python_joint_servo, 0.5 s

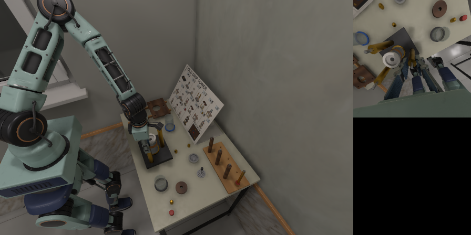R joints -58 51 -56 134 78 41 128, 364 50 168, 0 0 -100, -11 -99 0, 24. Torso joints 440. Base. Camera 424 -428 874, 12 66 -74, 97 -23 -4
arm.servo_j([-1.009, 0.888, -0.971, 2.342, 1.354, 0.718, 2.233])
arm.gripper.move(0.024)
torso.move(0.440)
base.move(0.000, 0.000, 0.000)

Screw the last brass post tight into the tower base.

arm.servo_j([-1.016, 0.896, -0.979, 2.339, 1.349, 0.729, 2.348])
arm.gripper.move(0.014)
